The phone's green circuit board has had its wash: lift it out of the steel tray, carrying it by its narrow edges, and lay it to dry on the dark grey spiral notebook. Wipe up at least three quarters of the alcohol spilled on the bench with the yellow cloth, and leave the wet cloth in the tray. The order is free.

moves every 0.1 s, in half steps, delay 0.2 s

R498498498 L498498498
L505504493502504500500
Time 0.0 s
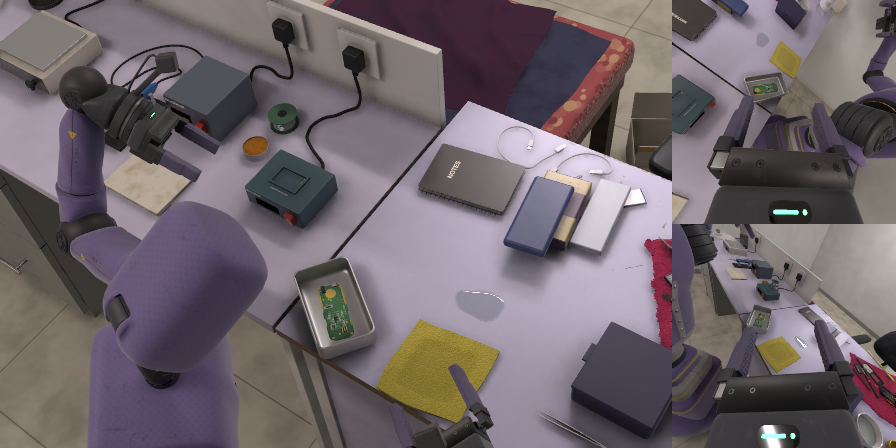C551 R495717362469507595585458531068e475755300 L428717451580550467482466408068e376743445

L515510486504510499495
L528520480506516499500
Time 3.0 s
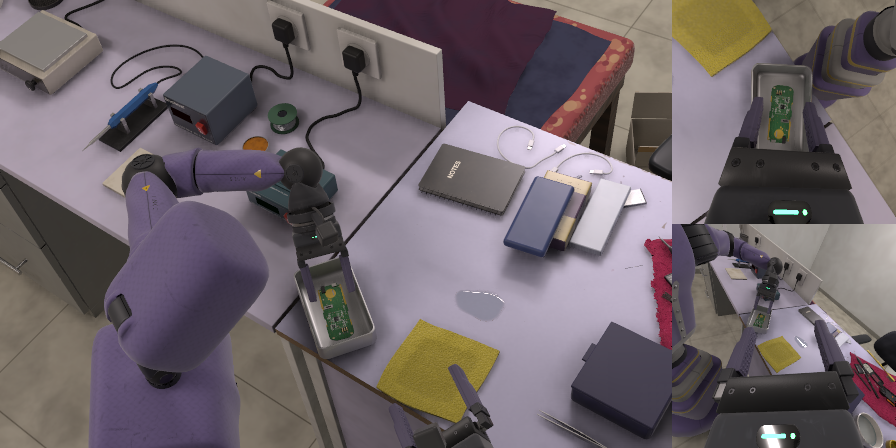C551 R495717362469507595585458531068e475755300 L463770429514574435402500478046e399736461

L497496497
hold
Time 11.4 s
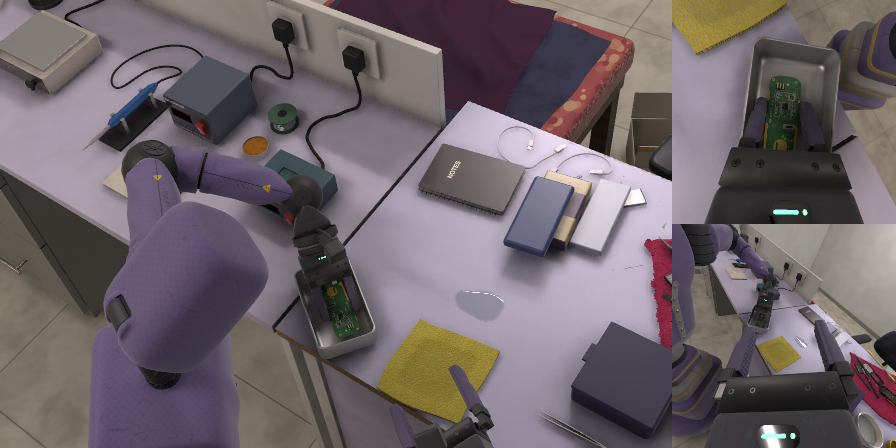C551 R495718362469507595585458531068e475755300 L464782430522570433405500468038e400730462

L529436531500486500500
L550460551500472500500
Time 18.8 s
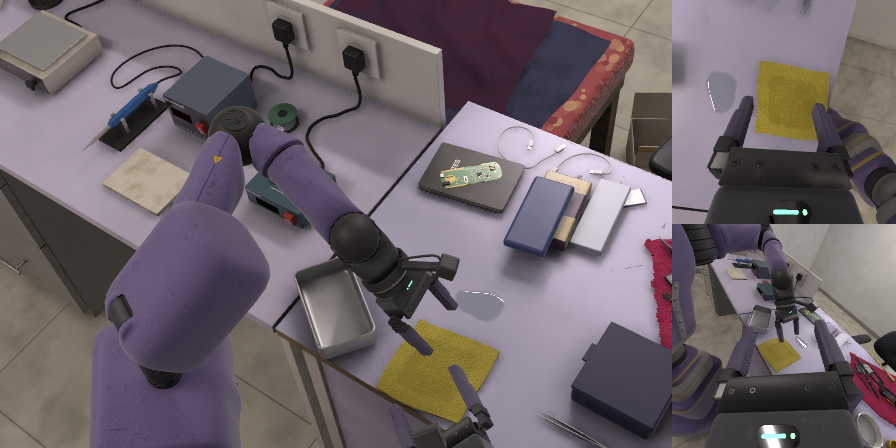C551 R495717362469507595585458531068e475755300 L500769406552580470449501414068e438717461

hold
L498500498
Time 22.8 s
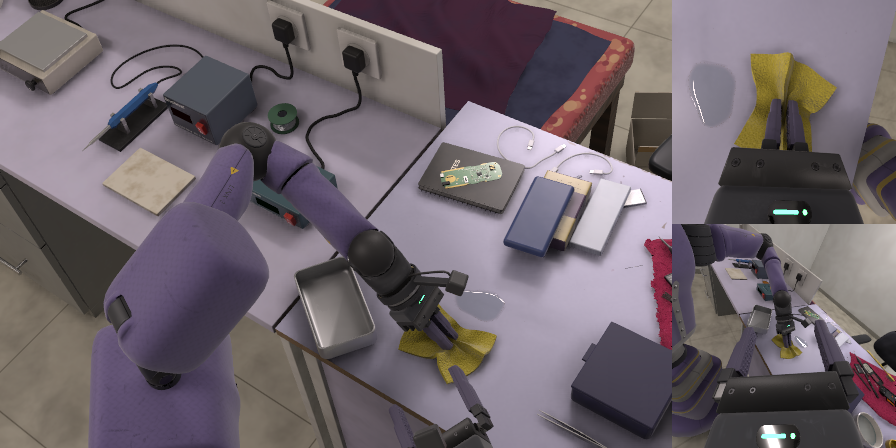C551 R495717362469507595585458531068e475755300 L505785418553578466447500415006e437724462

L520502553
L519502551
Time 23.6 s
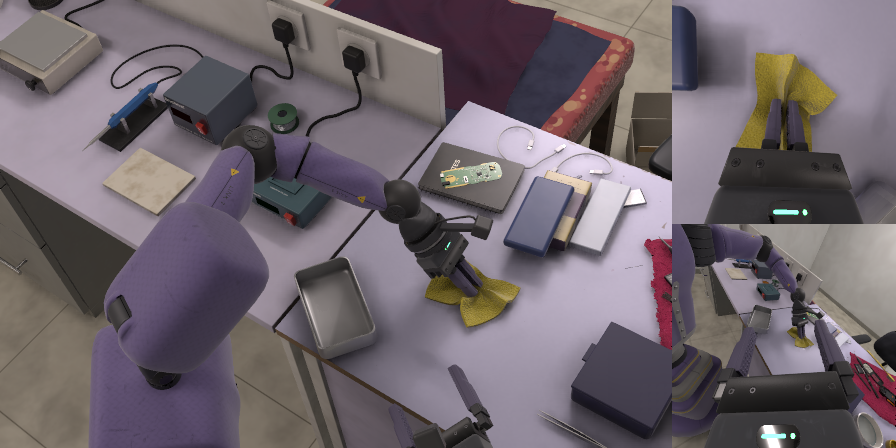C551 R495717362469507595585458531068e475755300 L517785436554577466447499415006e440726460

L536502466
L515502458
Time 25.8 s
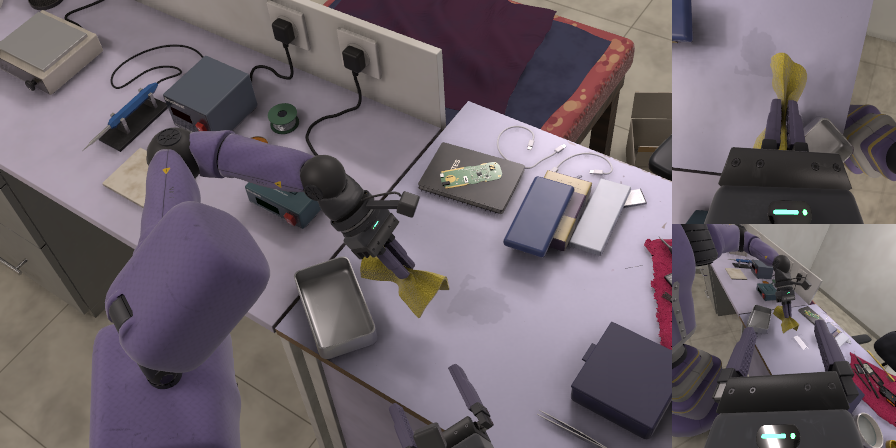C551 R495717362469507595585458531068e475755300 L491765433554577466447500415006e411727464

hold
L500498500
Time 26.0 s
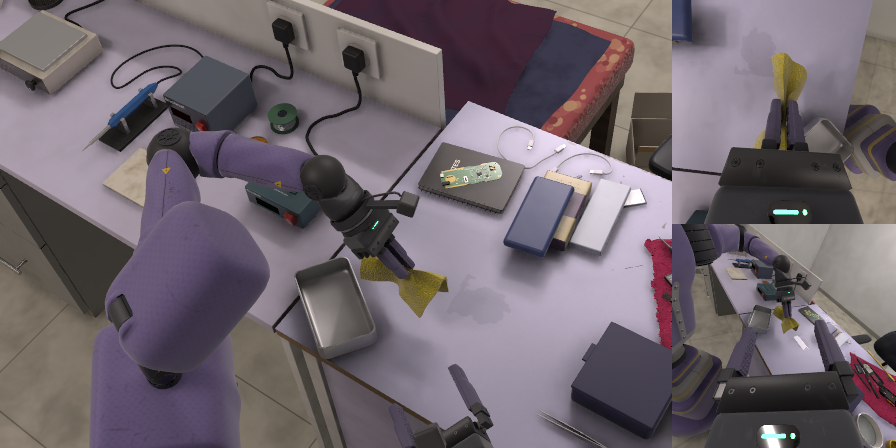C551 R495717362469507595585458531068e475755300 L491765433554577466447500415006e410727464

hold
hold
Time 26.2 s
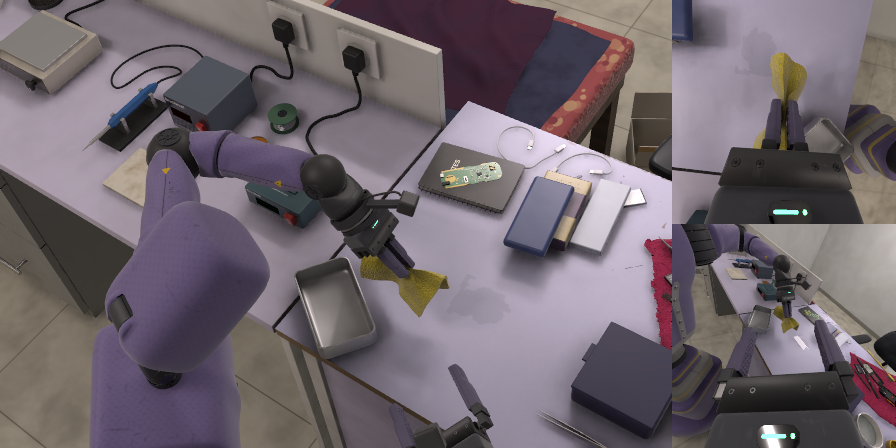C551 R495717362469507595585458531068e475755300 L491765433554577466447500415006e411727464

hold
hold
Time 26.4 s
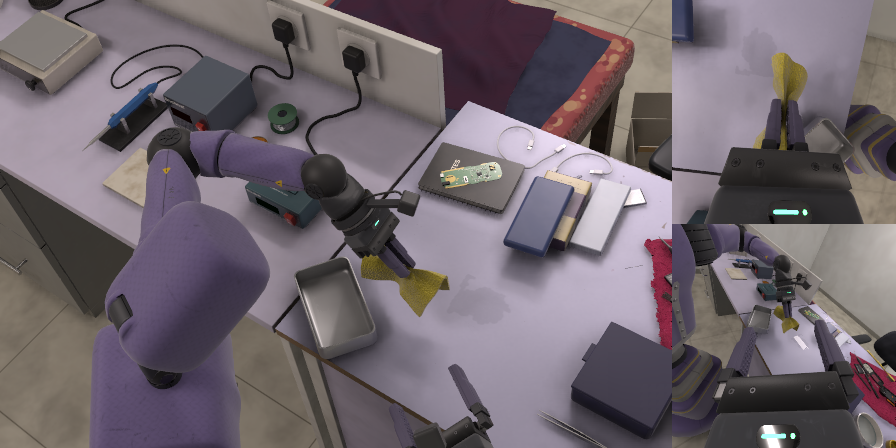C551 R495717362469507595585458531068e475755300 L491765433554577466447500415006e411727464

hold
hold
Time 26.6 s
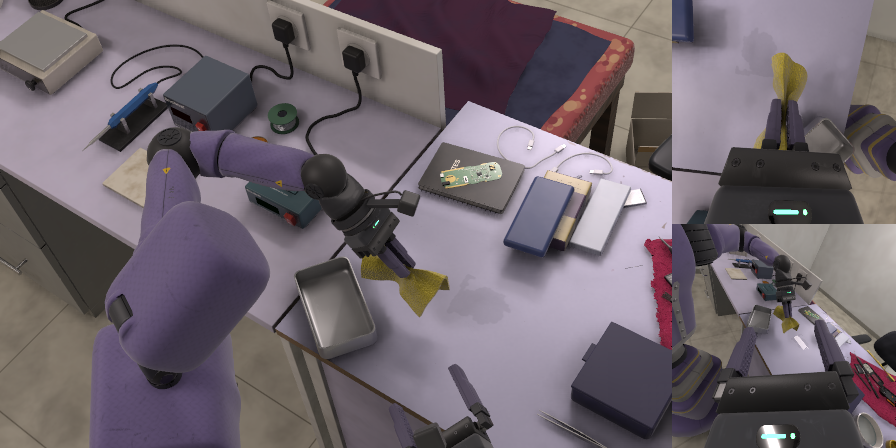C551 R495717362469507595585458531068e475755300 L491765433554577466447500415006e411727464

hold
L487488497502506500500
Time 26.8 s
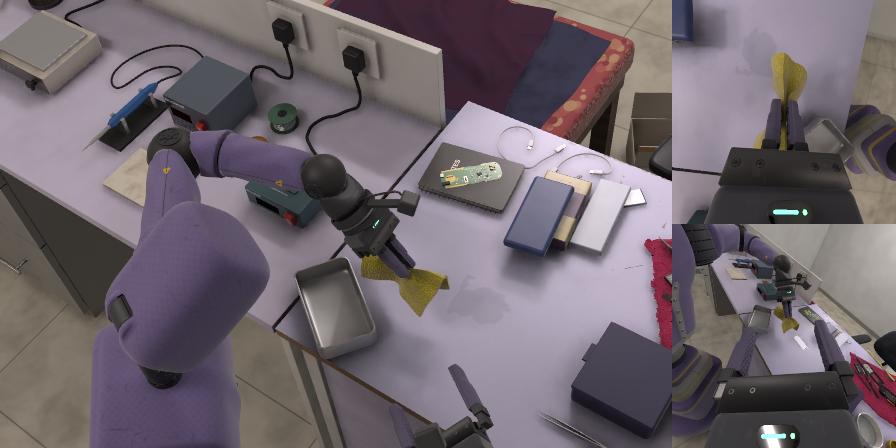C551 R495717362469507595585458531068e475755300 L491765433554577466447500415006e411727464

L472478496502514500500
L462476494502522502500
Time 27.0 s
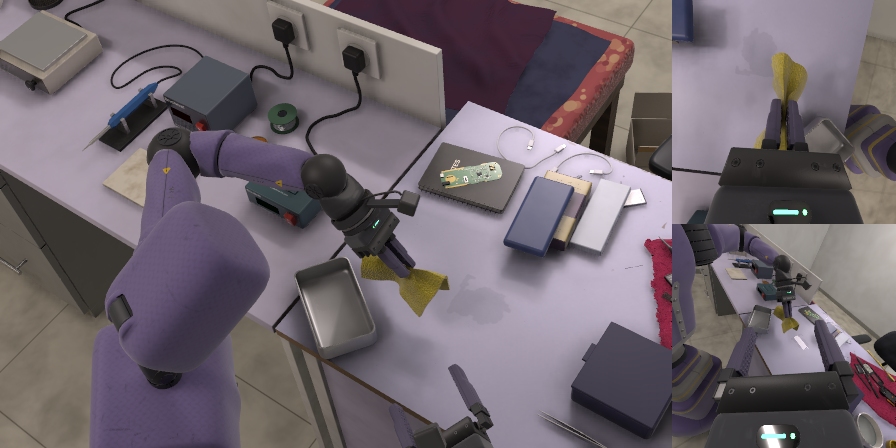C551 R495718362469507595585458531068e475755300 L490764433553577466446500416006e410727464

L454476494502530502500
L449478493502534502500
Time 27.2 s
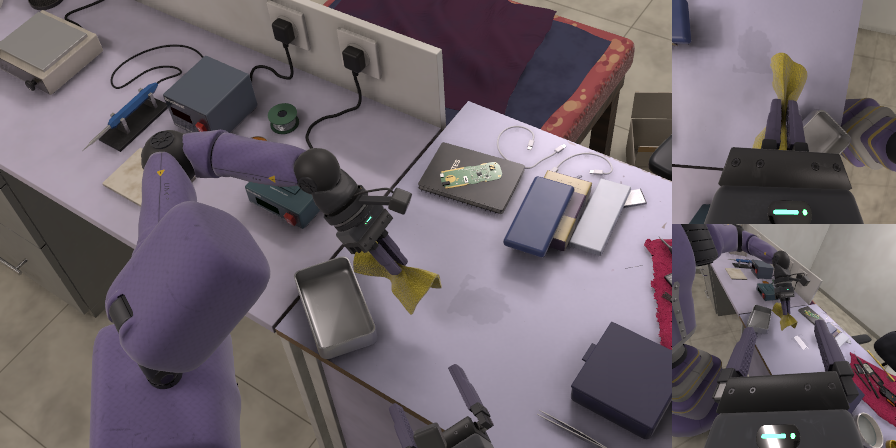C551 R495717362469507595585458531068e475755300 L486761433550578462439501421006e407728464

L447484493503536503500
L445490493503536503500
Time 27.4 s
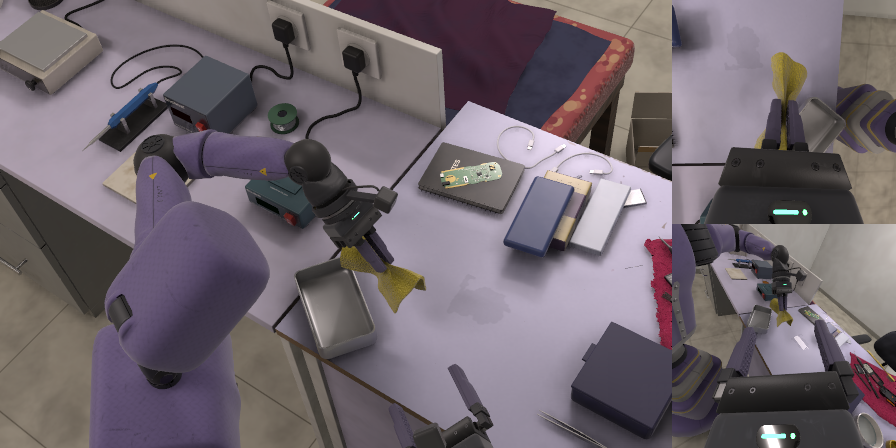C551 R495717362469507595585458531068e475755300 L480759432545578457430501429006e404730463

L443496494503536503500
L441510494503536503500
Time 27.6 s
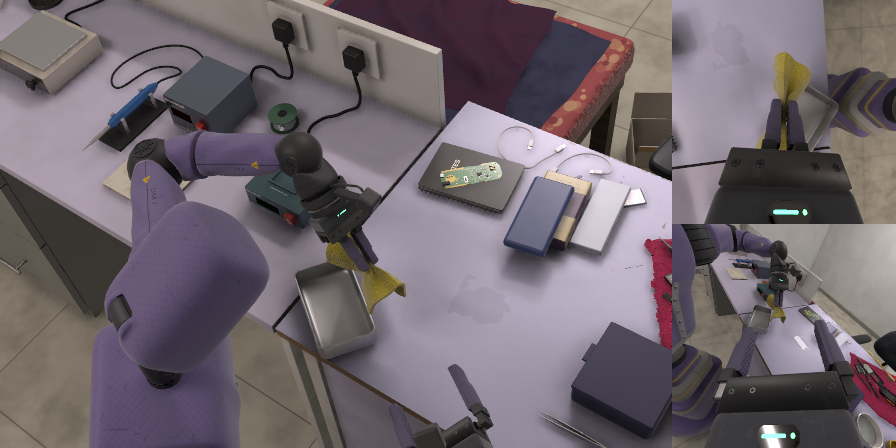C551 R495717362469507595585458531068e475755300 L474758432538579452421501439006e401731462

L445526493503532503500e482516492
L462548494500522502500
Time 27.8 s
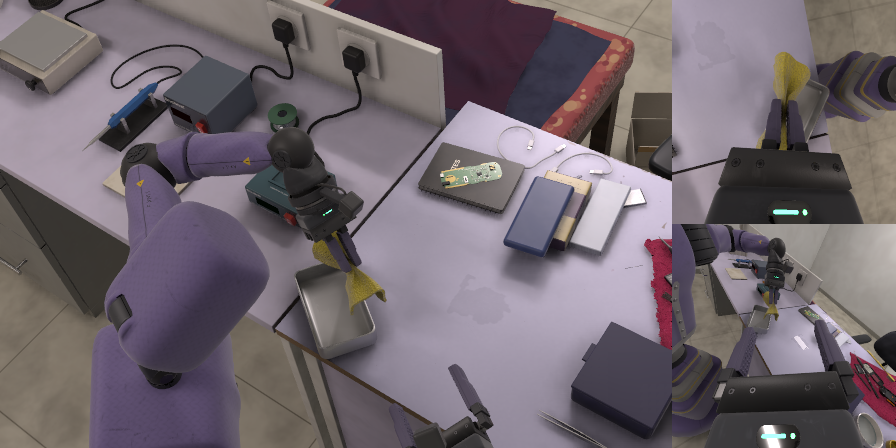C551 R495717362469507595585458531068e475755300 L468759432530580449413501450006e399732461

L481566498500510502500
L492566500
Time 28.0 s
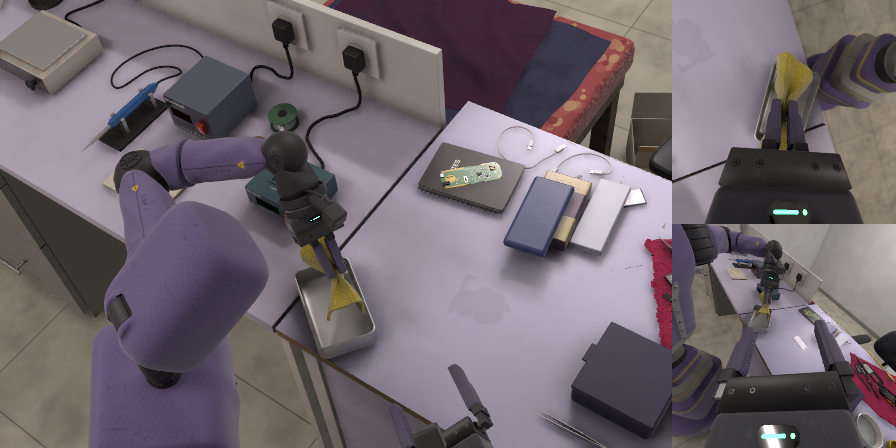C551 R495717362469507595585458531068e475755300 L464764431526580446409501458006e396734460

L496556499
L498546498
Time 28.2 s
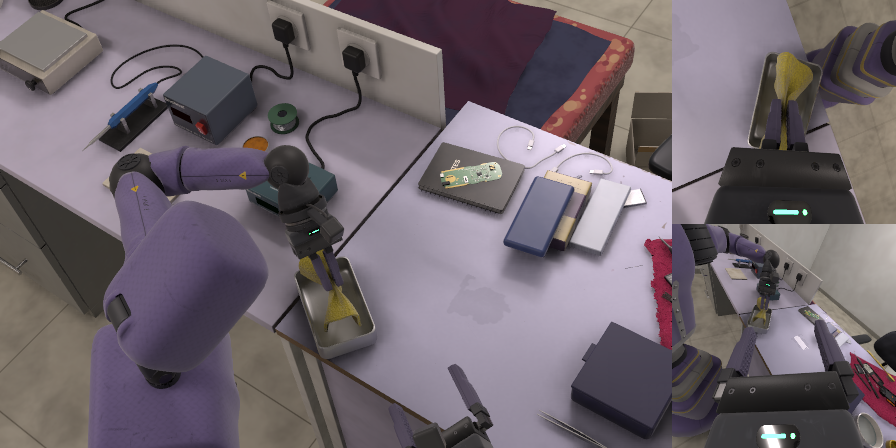C551 R495718362469507595585458531068e475755300 L463772431524581446409500459006e395734460

L498538498
L498528498
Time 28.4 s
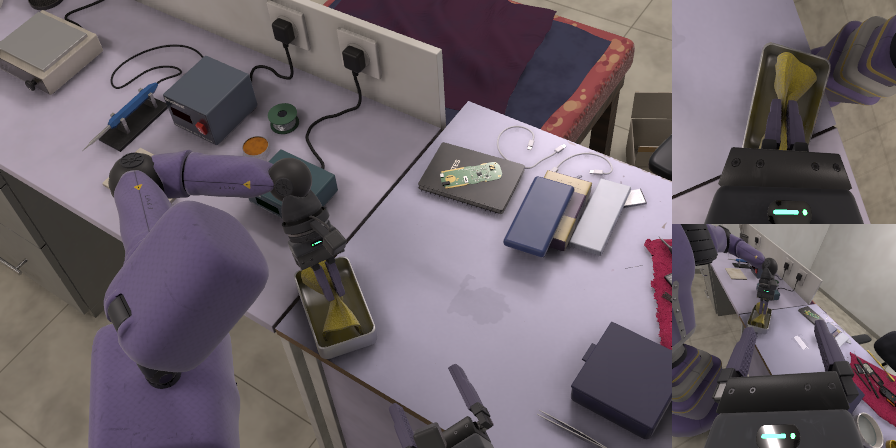C551 R495717362469507595585458531068e475755300 L463777431524581446409500459006e396733460

L498520498
L498510498
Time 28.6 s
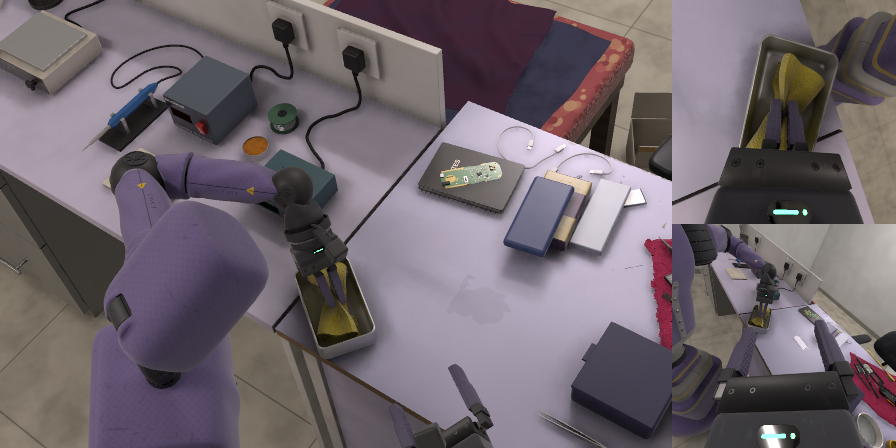C551 R495717362469507595585458531068e475755300 L463781431524581446409500459006e396733460

L498502498
hold
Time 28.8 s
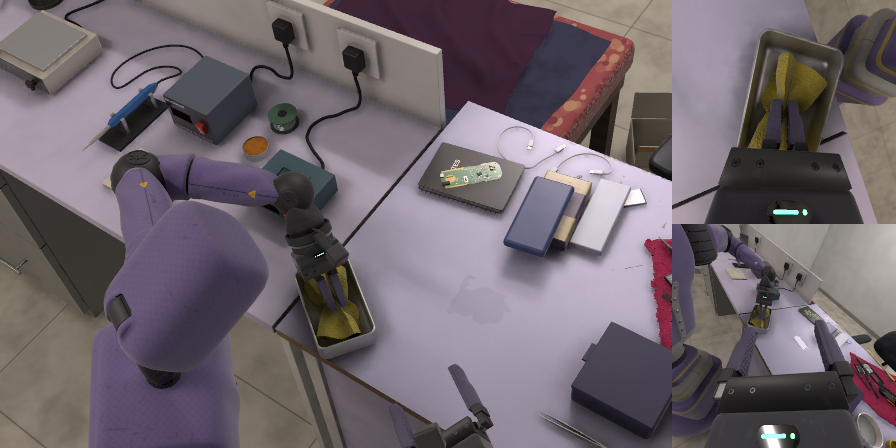C551 R495717362469507595585458531068e475755300 L463782431524581446409500459006e396733460

hold
L500498498500500500528
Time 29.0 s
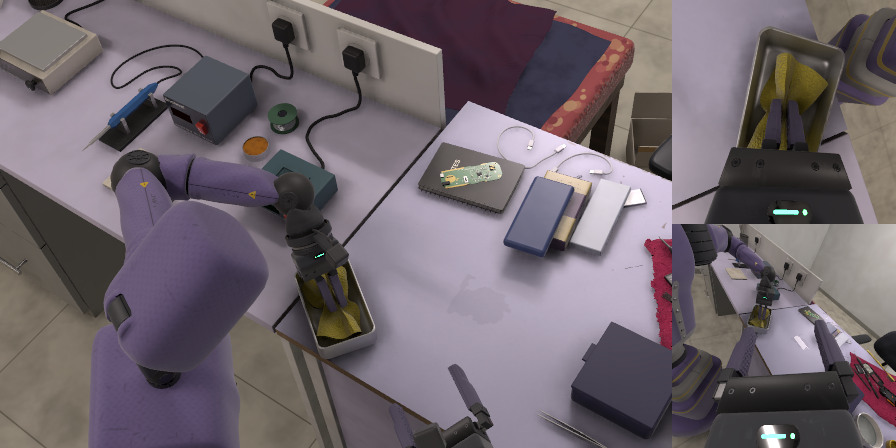C551 R495717362469507595585458531068e475755300 L463783431524581446409500459006e396733460

hold
L498498498
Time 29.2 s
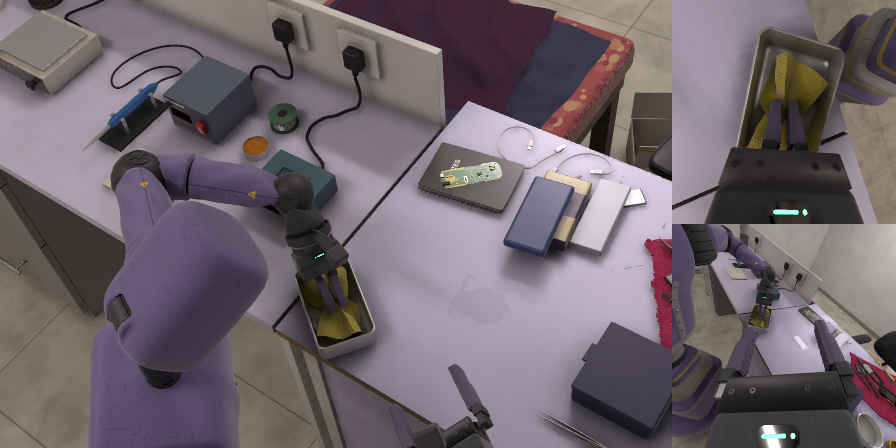C551 R495717362469507595585458531068e475755300 L463783431524581446409500458006e396733460

hold
hold
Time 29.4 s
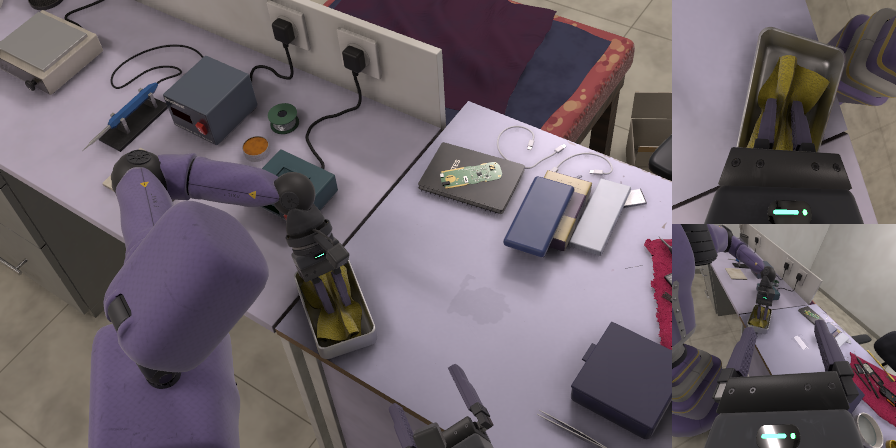C551 R495717362469507595585458531068e475755300 L463783431524581446409500458031e396733460

hold
L500488498
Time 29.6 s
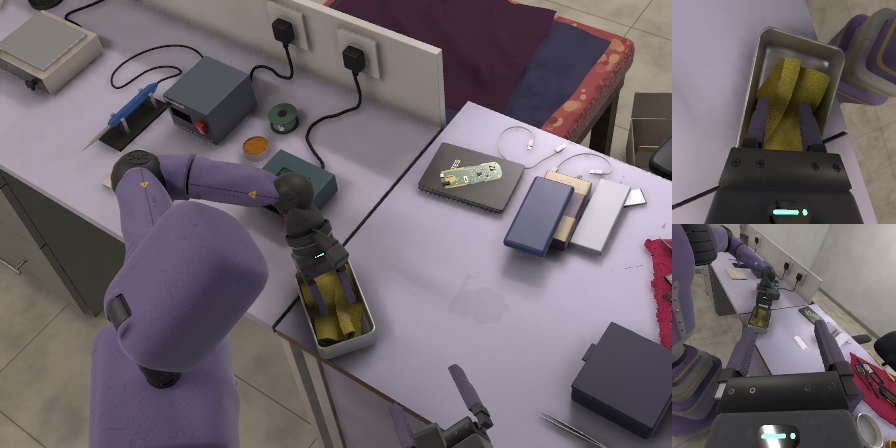C551 R495717362469507595585458531068e475755300 L463782431524581446409500459034e396733460

L500466498
L497442497500500500503
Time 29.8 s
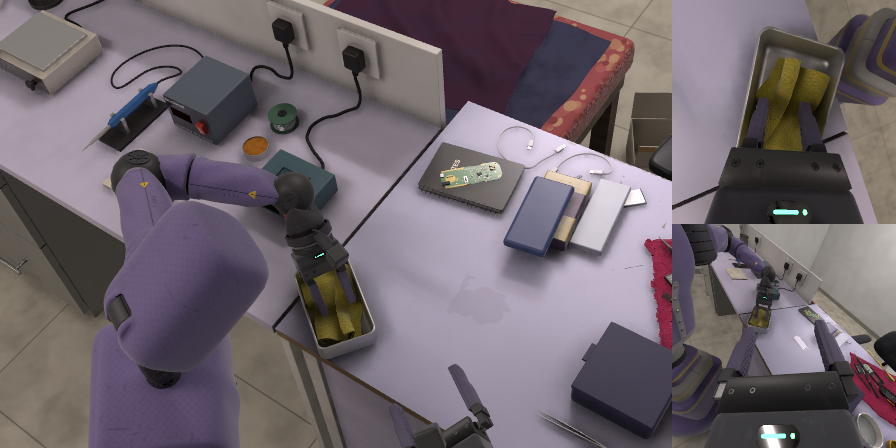C551 R495717362469507595585458531068e475755300 L463782431524581446409500459034e396733460

L497420497500496500500
L497410497500486500524e493508497
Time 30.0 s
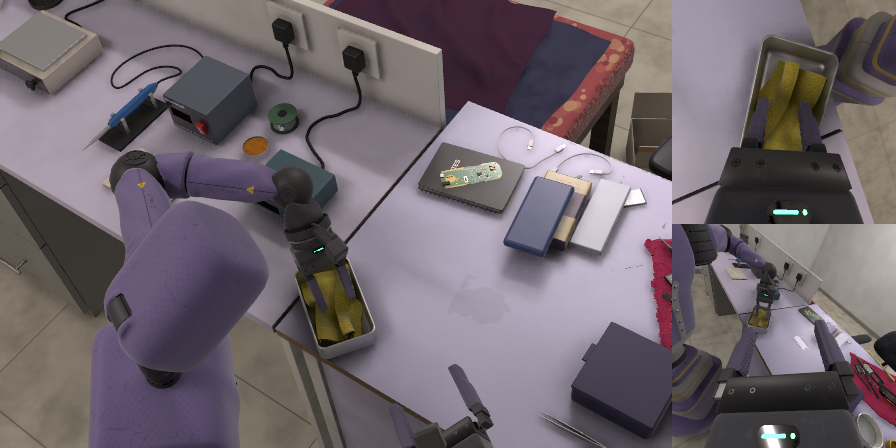C551 R495717362469507595585458531068e475755300 L463775431524581446409500458036e395733460

L492410493500476500500
L490424490500474500516
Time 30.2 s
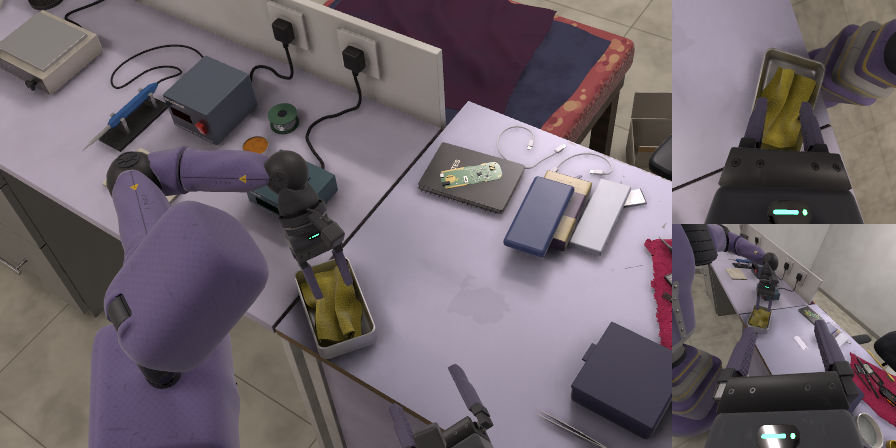C551 R495717362469507595585458531068e475755300 L463766431527581448411500454052e394734459

L487444488500480500500
L488464492498488498500
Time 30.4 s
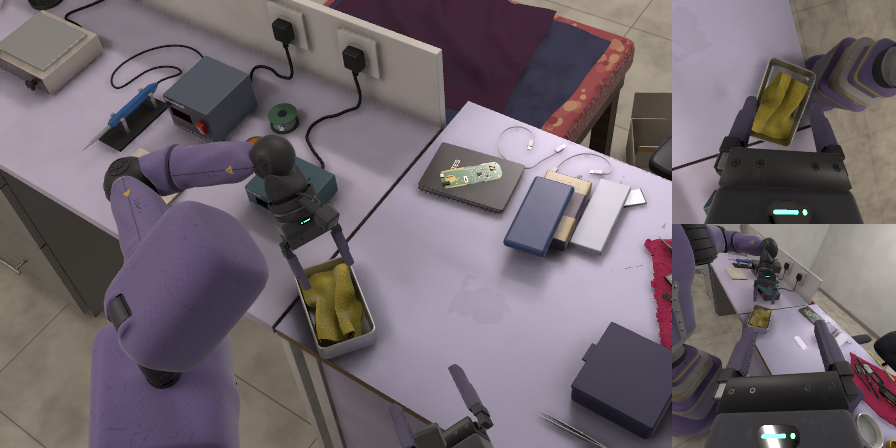C551 R495717362469507595585458531068e475755300 L462757430532581451416500445067e393734459

L493484495
L497496497500500500500
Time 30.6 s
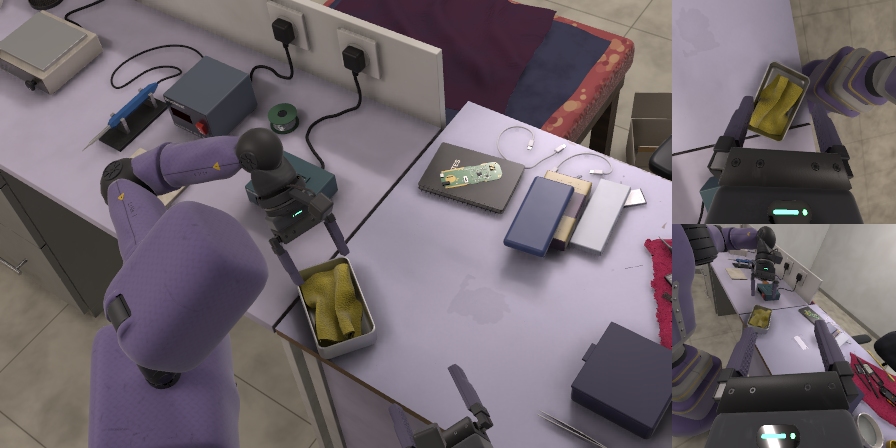C551 R495717362469507595585458531068e475755300 L461753430535581453419500441068e392734458

hold
hold
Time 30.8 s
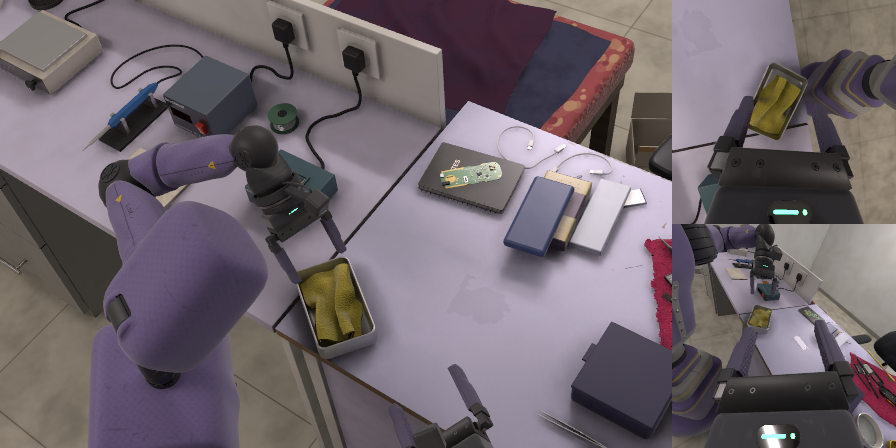C551 R495717362469507595585458531068e475755300 L461753430535581453419500441068e392734458

hold
hold
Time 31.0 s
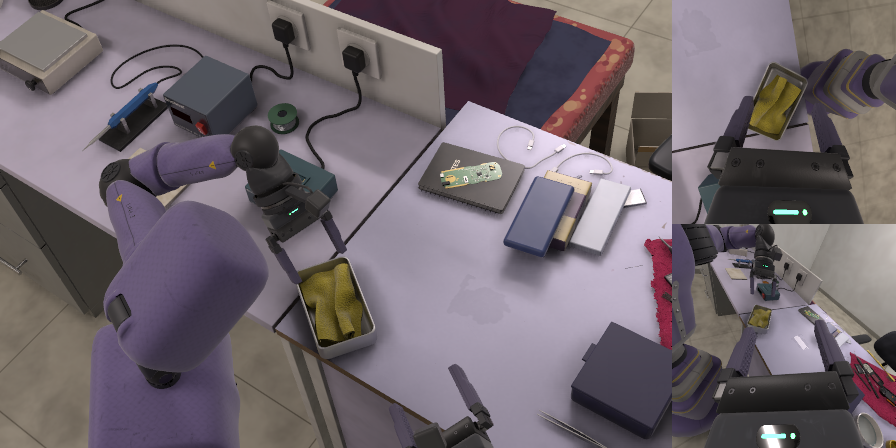C551 R495717362469507595585458531068e475755300 L461753430535581453419500441068e392734458

hold
hold
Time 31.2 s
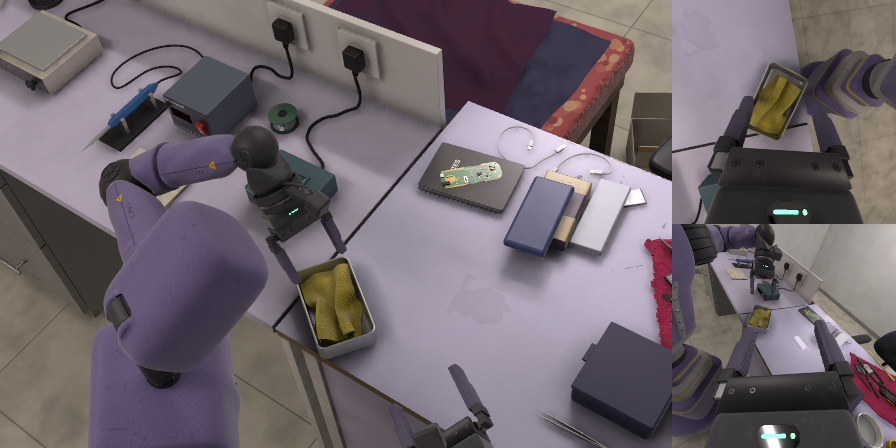C551 R495717362469507595585458531068e475755300 L461753430535581453419500441068e392734458

hold
hold
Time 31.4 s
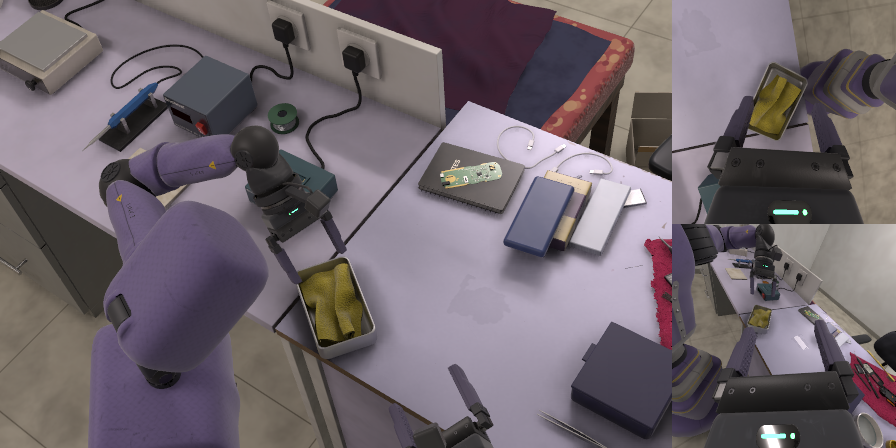C551 R495717362469507595585458531068e475755300 L461753430535581452419500441068e392734458

hold
hold
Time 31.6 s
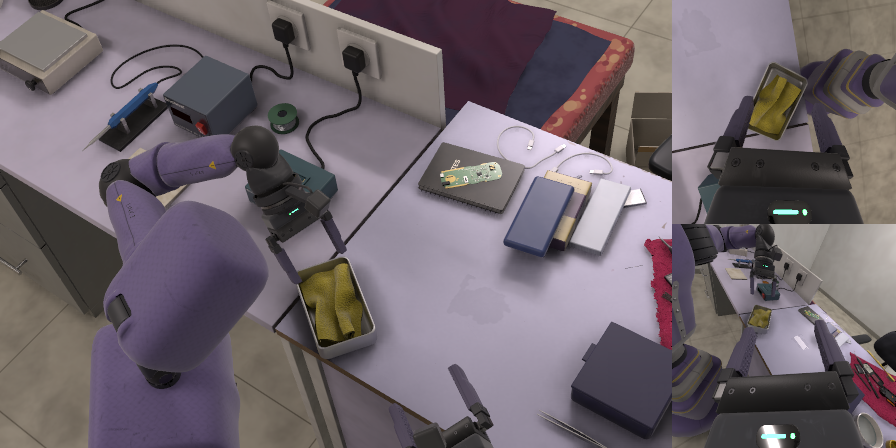C551 R495717362469507595585458531068e475755300 L461753430535581452419500441068e392734458

hold
hold
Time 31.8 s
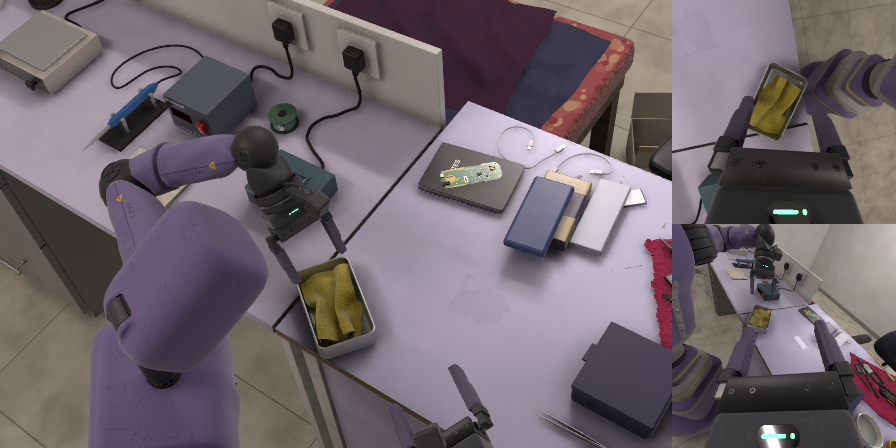C551 R495717362469507595585458531068e475755300 L461753430535581452419500441068e392734458

hold
hold
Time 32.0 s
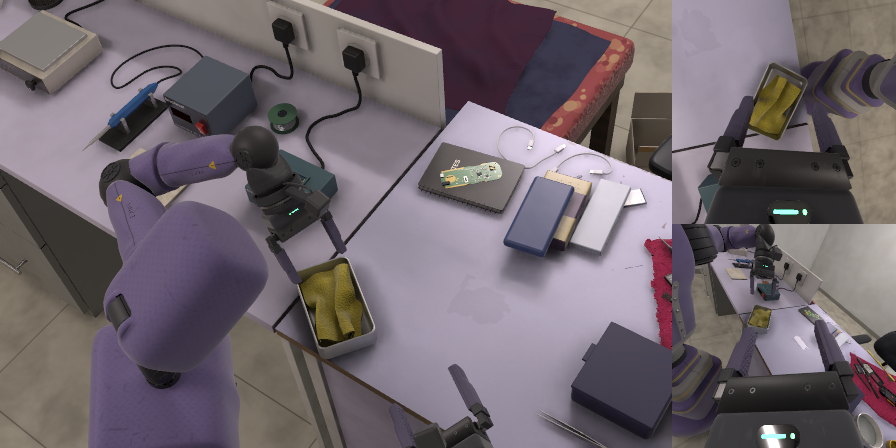C551 R495717362469507595585458531068e475755300 L461753430535581452419500441068e392734458

hold
hold
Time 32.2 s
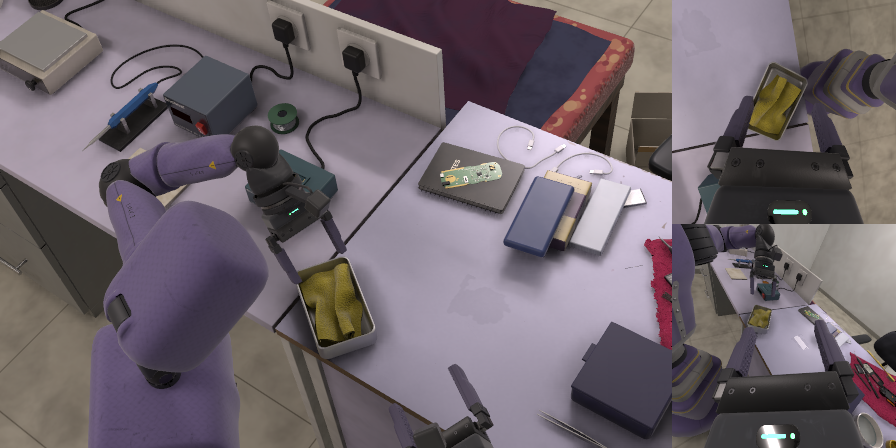C551 R495717362469507595585458531068e475755300 L461753430535581452419500441068e392734458

done
